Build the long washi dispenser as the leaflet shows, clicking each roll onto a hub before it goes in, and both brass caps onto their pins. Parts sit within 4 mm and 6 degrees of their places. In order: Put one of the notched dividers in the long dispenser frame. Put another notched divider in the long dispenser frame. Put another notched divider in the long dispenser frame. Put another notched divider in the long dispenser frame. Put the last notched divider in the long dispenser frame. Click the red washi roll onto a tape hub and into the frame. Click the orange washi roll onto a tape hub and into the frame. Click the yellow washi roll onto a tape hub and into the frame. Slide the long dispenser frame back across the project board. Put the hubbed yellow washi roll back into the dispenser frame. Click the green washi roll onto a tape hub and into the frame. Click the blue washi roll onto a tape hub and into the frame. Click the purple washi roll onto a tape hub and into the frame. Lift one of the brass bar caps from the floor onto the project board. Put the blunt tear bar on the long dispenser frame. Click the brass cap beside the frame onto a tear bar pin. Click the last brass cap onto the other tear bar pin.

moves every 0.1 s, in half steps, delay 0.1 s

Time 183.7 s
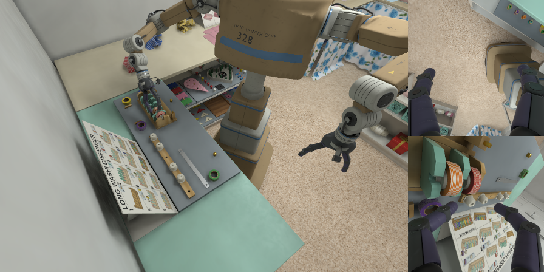C553 R441684433529570435563435458058t500463646i500537646e444626527 L609664348500600500410500543126t500575646i500426647e649571376

R484468502515574444500
R481468506515574440500
R475466509513576440500
R474470515511574442500
R472470520509574442500
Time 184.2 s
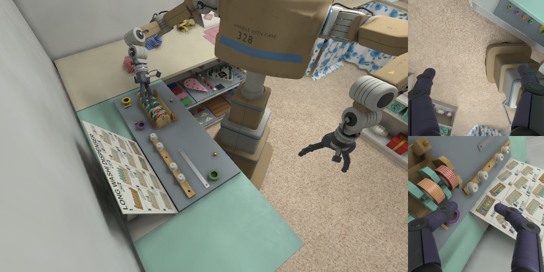C553 R435676434517567428485429431058t500463646i500537646e448630531 L609664348500600500410500543126t500575646i500426647e649571376

R471472524507574441500
R469472526503570445500
R469474528502566449500
R471478530502562451500
R473480529501558456500e512502517
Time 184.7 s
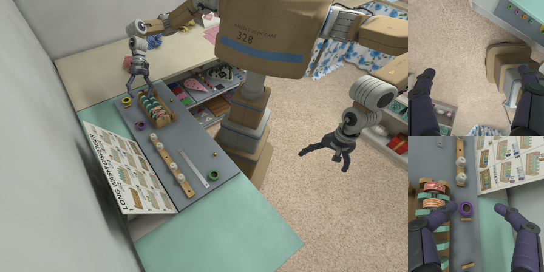C553 R426670440502565424418458462058t500463646i500537646e454634536 L609664348500600500410500543126t500575646i500426647e649571376

R473480529499554460500e510500517
R477482529498548464500e512502515
R481484526496542468500e511504511
R485486524497536474500e509502509
R487488522498528480500e507500507
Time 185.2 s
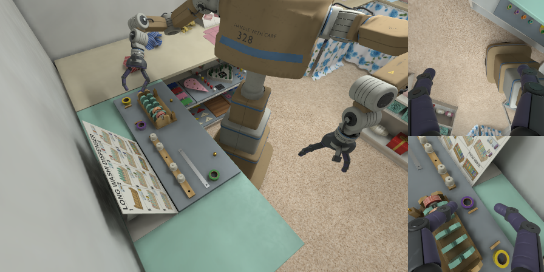C553 R419666448490564424401490504058t500463646i500537646e457635540 L609664348500600500410500543126t500575646i500426647e649571376

R490492517498522484500e505500505
R495494511499514490500
R498496504500508496500
R500496502
R502496502498500500500
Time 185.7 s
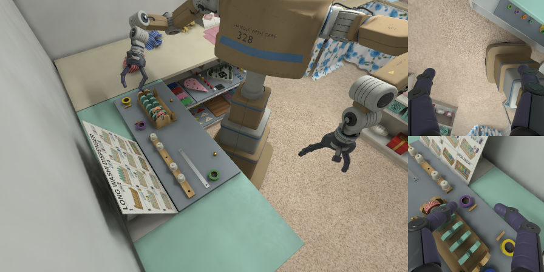C553 R417665450486565425402500519058t500463646i500537646e459635542 L609664348500600500410500543126t500575646i500426647e649571376

hold
hold
R502480502e487480508
R502468502t500498500i500502500e480466515
R502482502
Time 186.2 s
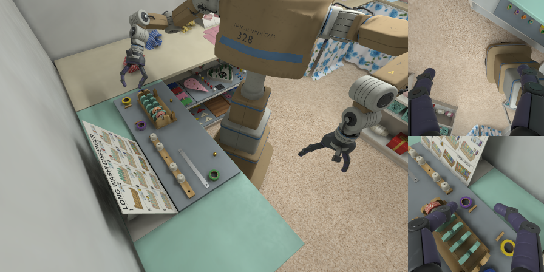C553 R417662451486564425402500519058t500463646i500537646e459634543 L609664348500600500410500543126t500575646i500426647e649571376

R498506504
R482536518
R460558537
R439562558
R426554567
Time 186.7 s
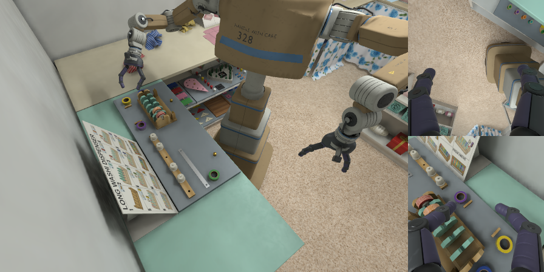C553 R411670456486564424402500518061t500461646i500538646e459633545 L609664348500600500410500543126t500575646i500426647e649571376

R426556569502500502500
R431564563
R449574546
R466578532
R484566518
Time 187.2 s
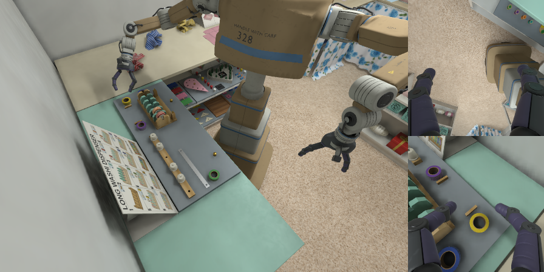C553 R393690472487564424402500517061t500461646i500539646e452629540 L608664348500600500410500543126t500575646i500426647e649571376

R495546509
R500524504
hold
hold
hold
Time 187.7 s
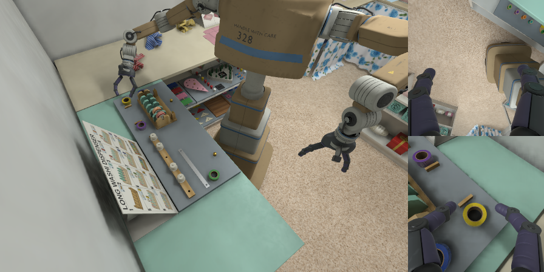C553 R392697473486564425402500518061t500461646i500539646e451630537 L609664348500600500410500543126t500575646i500426647e649571376

hold
hold
R504496500
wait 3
R504504502
R504514502
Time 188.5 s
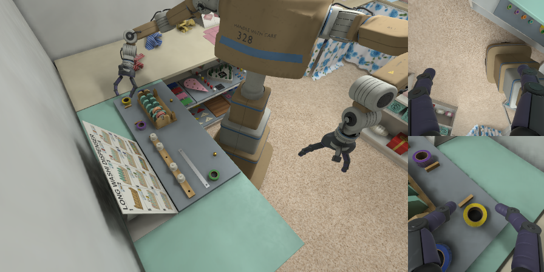C553 R392697472486565425402500518061t500461646i500539646e451630537 L608664348500600500410500543126t500575646i500426647e649571376

R504524500
R504530500
R502532502
R502530502t500505500i500495500
R502522502
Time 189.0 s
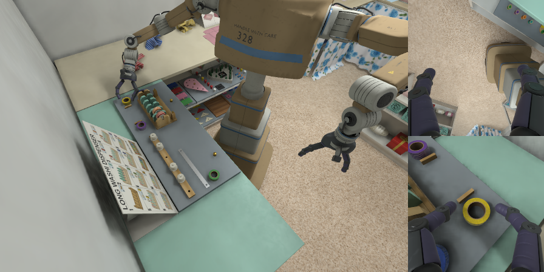C553 R393704472486564425402500518061t500461646i500539646e450632533 L608664348500600500410500543126t500575646i500426647e649571376

R502514502i500495500
Rt500501500i500498500
Rt500507499i500490498
Rt500503500i500496500
Rt500508499i500489498
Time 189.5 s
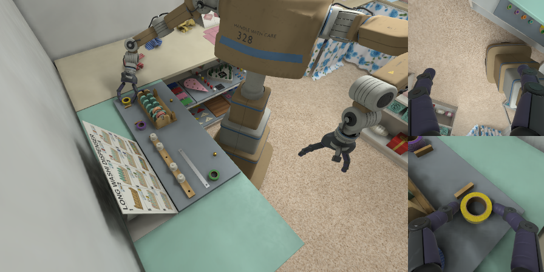C553 R392708472486564425402500518045t500468645i500530646e449632530 L608664348500600500410500543126t500575646i500426647e649571376

Rt500512497i500482495
Rt500516496i500477493
hold
Rt500517496i500476493
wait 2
R504480500500500498500
R504460498
R505440495
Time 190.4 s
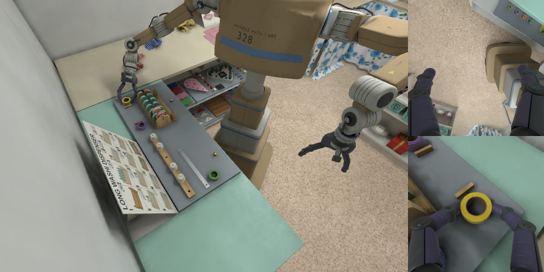C553 R393707472486565425402500518042t500471645i500529646e449632531 L608664348500600500410500543126t500575646i500426647e649571376

R514428486
R534426462498496500500e522500536
R552432433498494500500
R566450413500492500500
R573468404500492500500
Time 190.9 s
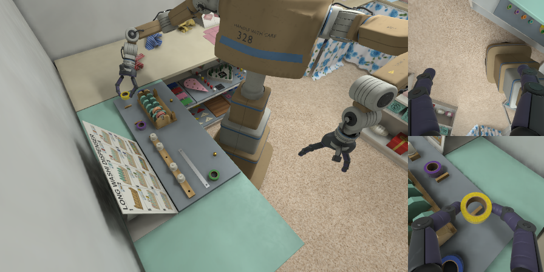C553 R398691464488565425401501516042t500471646i500529646e455632540 L609664348500600500410500543126t500575646i500426647e649571376

R576480400498492500500
R575488400498494500500
R576492398498494500500
R576494400498492500500
R577498402500492500500
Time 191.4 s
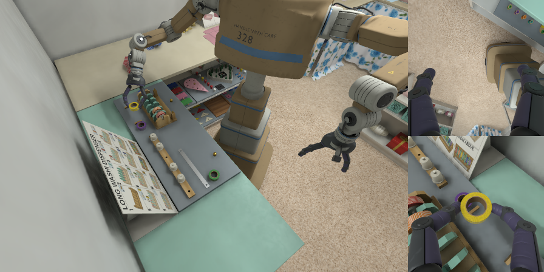C553 R417687437492565425401500511042t500471646i500529646e458641532 L608664348500600500410500543126t500575646i500426647e649571376

R576500400500494500500
R575502402498494500500
R576502400498494500500
R575504402500494500500
R575504404500494500500
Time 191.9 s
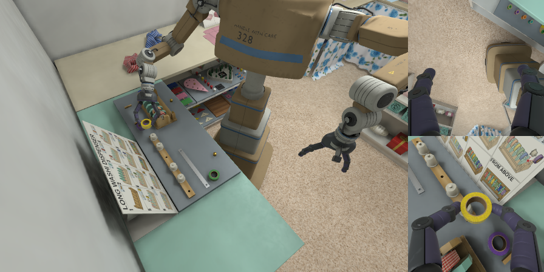C553 R437688410496565424400500505042t500471646i500529646e461650514 L609664348500600500410500543126t500575646i500426647e649571376

R575504404500494500500
R575506402500494500500
R573508403498494500500
R575508404498494502500
R575508402500496502500
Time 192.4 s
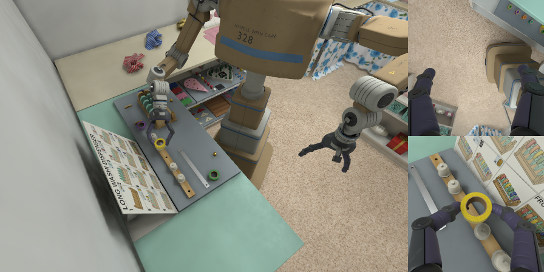C553 R456690383501565424400500499042t500471646i500529646e469653491 L609664348500600500410500543126t500575646i500426647e649571376

R571510407500496500500
R568512411498494500500
R557514425498494500500
R543514442498496500500
R528514464500498500500
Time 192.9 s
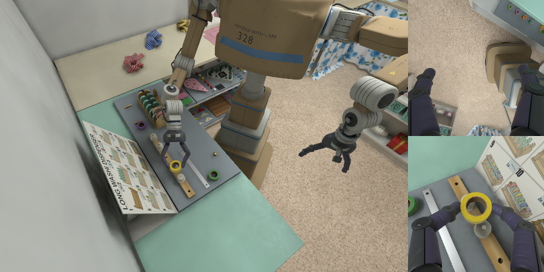C553 R474694358505565424400500493042t500471646i500529646e479649469 L609664348500600500410500543126t500575646i500426647e649571376

R512508486
hold
hold
R498498504
hold
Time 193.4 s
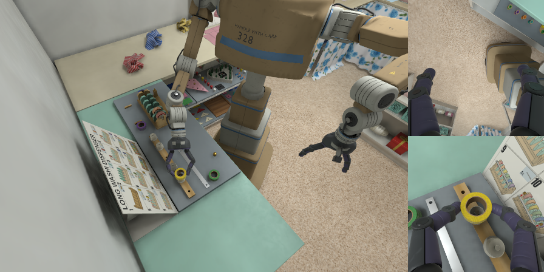C553 R478696352506565424400500492042t500471646i500529646e481646463 L609664348500600500410500543126t500575646i500426647e649571376

Rt500519494i500471490
R498502504t500526490i500462484
R497506504498500500500t500527490i500460483
R497508504t500528489i500460482
R498508504
